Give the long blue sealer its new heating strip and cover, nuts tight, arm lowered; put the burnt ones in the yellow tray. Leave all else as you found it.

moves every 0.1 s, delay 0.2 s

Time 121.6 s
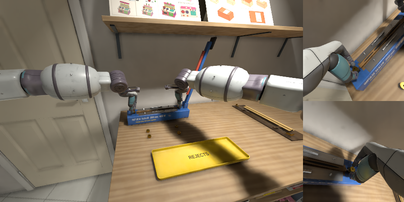C525 R551586415517599502512496599011t521538653i523584655m508554593e610526296 L467587401500600501487501401012t522467653i524423654m509446593e367521310 E514526

R490502498i501492499 L510501502t500494499
R486502500i501489499e492496504 L513501501t501491499
R485502499i502487498 L515500501501500499500t504489499
R485500498i502486498 L516499503t506486499
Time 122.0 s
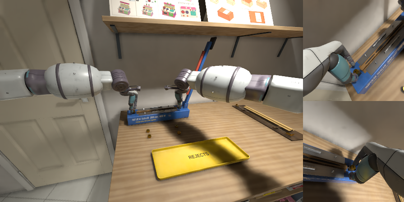C525 R549586414517599502513496599015t521536653i522589656m508554593e610526297 L469587402500600501487501401019t517473654i524420655m509446593e369521312 E514526

R491501505i502489498 L510501496t505485498e504501503
R499500520i500497499 L502501483t503488498e493504495
R506501523i499504500 L494501478t500500499
R508500512i499506501 L489500487t499505501
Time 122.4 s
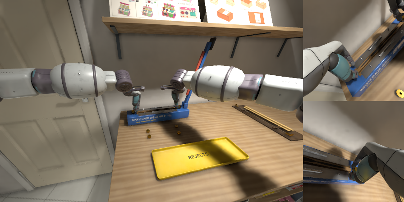C525 R545586417517599501512497599008t521536653i524574654m508554593e605526299 L473586399500600502487502401005t523458653i524420655m509446593e370521313 E514526

R511501502 L488501496t498506501
R514501501e507500496 L488501499
R515501502e506499497 L487502499t499502500i499501499
R514501502t495502500e507500496 L485502499i499504499
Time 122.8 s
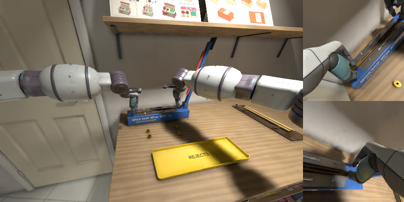C525 R549586420516599501512497599013t525534654i523580655m508554593e605527300 L469586396501600502487503401012t522463653i524416656m509446593e365522310 E514526

R511502494t494506499e511498493 L489503507i499508498
R504502481t494510498 L497503520i500510498
R498501478t497509498 L506502523i501508498
R492502488t500502500 L511501512i500501500
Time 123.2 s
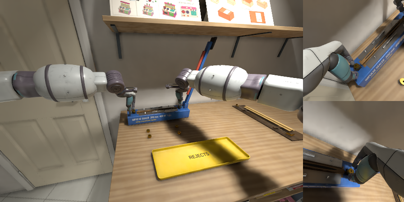C525 R553586417517599502513496599012t520535653i523580655m508554593e610526297 L465587400501600502487502401011t521464653i523420654m509446593e365522309 E514526

R488501498t502499500 L511501503i500498501
R484502500i501491499 L512502501t504492499e507501506
R483501499t501498500i501488498 L514501502t506490499e510501508
R485500498i502487498e492496504 L516500503t507487499e512499509
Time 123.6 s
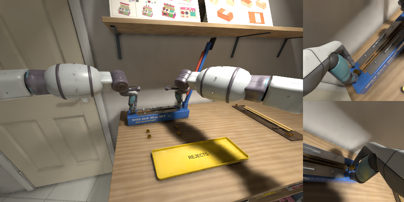C525 R549586414517599502513496599015t521537653i522589656m508554593e610526297 L469587402500600501487501401019t517473654i523420655m509446593e369521312 E514526

R492499506i502489498e490496505 L512498496t506486498e506498504
R499499520i500498500e485500509 L503499482t503487498e495500496
R505501522i499503500 L493501478t499499500
R508501512i499504501 L488501488t498504501
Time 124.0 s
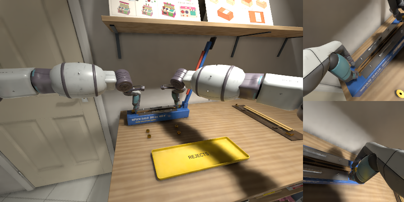C525 R545585417517599501513497599009t521536653i524576654m508554593e605525299 L473586399500600502487502401006t524460653i523420655m509446593e370520313 E514526

R512501503 L488501496t497505501
R514501501i500502500 L489501499
R515500501i500501500 L487501499t499502500
R514501502t495503500 L485502499i499504499
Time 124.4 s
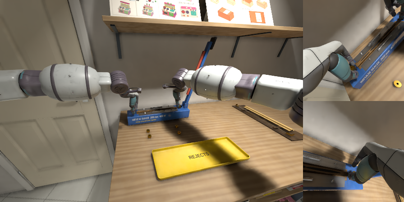C525 R549586420516599501512497599014t525533653i523580655m508554593e605527300 L469586396501600502487503401012t522463653i524416656m509446593e366521309 E514526

R510501494t494507499 L489503506
R504501481t495511498e517496489 L497503520i500510498
R497500478t497509498e514493490 L505501523i501509498
R492500488t501502500 L510500512i500502500
